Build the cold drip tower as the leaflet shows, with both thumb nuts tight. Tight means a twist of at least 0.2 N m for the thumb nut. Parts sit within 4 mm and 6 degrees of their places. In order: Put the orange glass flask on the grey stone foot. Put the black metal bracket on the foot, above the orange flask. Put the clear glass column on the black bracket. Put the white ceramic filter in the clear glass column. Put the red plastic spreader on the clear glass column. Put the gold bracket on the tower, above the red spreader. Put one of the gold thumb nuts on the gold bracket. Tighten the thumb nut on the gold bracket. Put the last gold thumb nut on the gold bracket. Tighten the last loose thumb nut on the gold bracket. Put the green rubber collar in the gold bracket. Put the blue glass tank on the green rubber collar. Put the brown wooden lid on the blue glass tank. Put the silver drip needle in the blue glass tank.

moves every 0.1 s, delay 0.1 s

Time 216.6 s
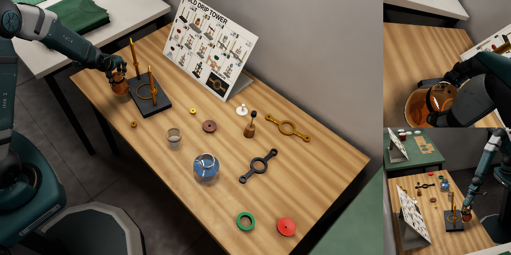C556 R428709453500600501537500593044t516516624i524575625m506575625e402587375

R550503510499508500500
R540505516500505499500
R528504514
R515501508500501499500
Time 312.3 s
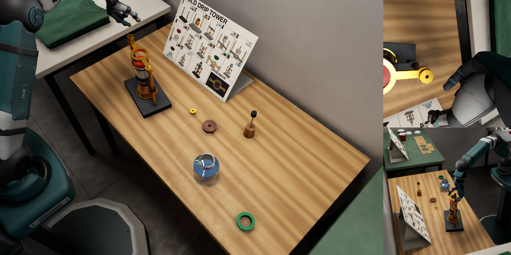C556 R445664482565575510425562525026t515519624i515575626m506543574e406593389

R505494501488453495500
R506494501488454497500
R506494502489455499500
R506494502491460500500
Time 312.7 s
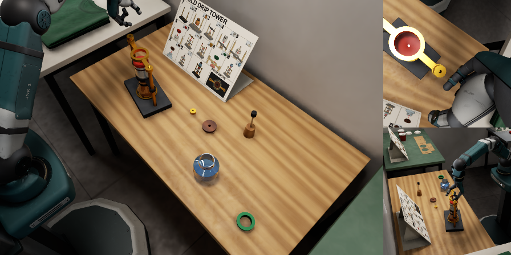C556 R446661484552576539435565461026t515519624i515575626m506543574e407597392

R505495502493468501500
R503497501496481501500
hold
R500500500500499500500
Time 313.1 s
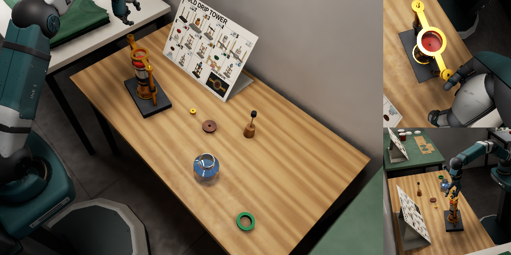C556 R447660485534580550455560434026t515519624i515575626m506543574e410602396

hold
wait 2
Rt500497501i500504501m500500505
Rt500488501i501513501m499504521
Rt500477500i504521500m498525542
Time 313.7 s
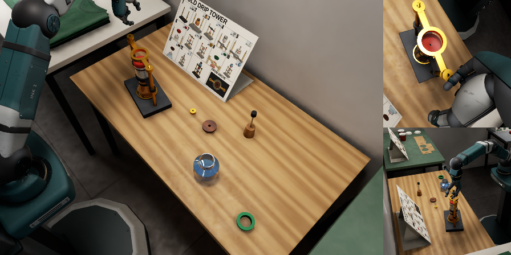C556 R447660485534580550455560434027t515518625i515575626m506543575e410602396

Rt500473498i506523498m499548545
Ri506516498m501557529
Rt500489498i505510499m502536510
Ri503506499m502521500
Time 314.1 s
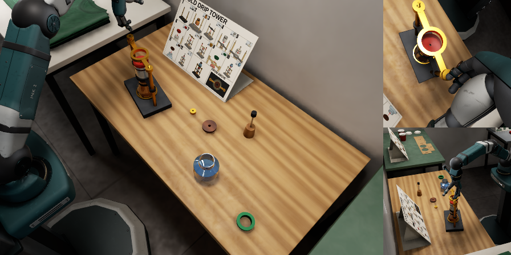C556 R447660485534580550455560434087t515491624i521600625m505585625e410602396

hold
R500501500
R500506500m500502500
R500511500
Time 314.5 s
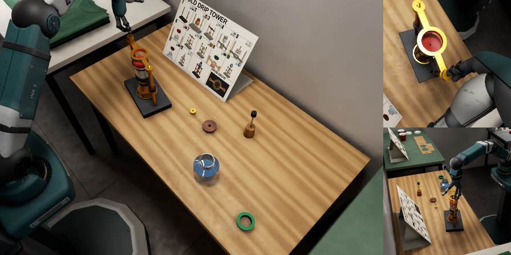C556 R447660485534580550455560434096t515488623i524606624m507606625e410602396

R500512501
R501510500500504500500
R506505495500525500500
R510503491500547500500
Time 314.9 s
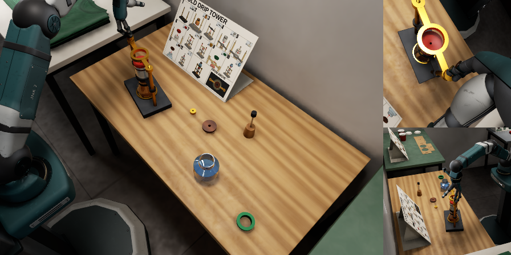C556 R447664485535580549454560435096t515488623i524606624m507605625e410603396

R510503488500557500500m500502500
R507503486500558500500
R504503484501559500500
R501503484501560500500m500503501
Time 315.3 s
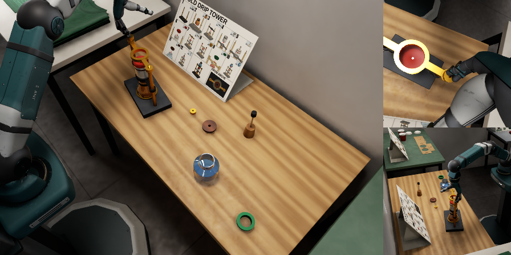C556 R451664478559580511421560485096t515488623i524606624m506605625e412605397

R497503485500559500500
R493503486500559500500m500503501
R491504487500559500500
R488504489500559500500m501505500
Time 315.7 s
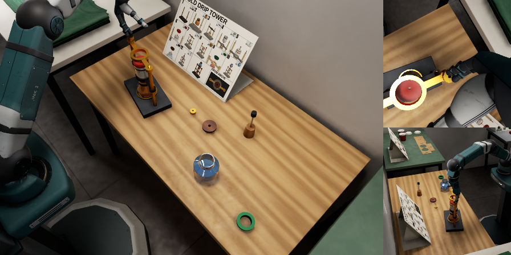C556 R448664470546580461439560552096t515488623i524606624m506604626e412602395

R486504493499559501500
R485504496499560501500
R485504499499559501500m501506499
R484504503499559501500
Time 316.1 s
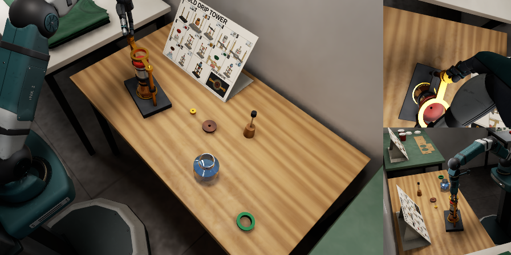C556 R441664466499581441502559581096t515488623i524606624m506604626e412598391

R485504507498559501500m501506499
R487504510498559501500m502506499
R489504512499559501500m502506499
R492504515499559501500
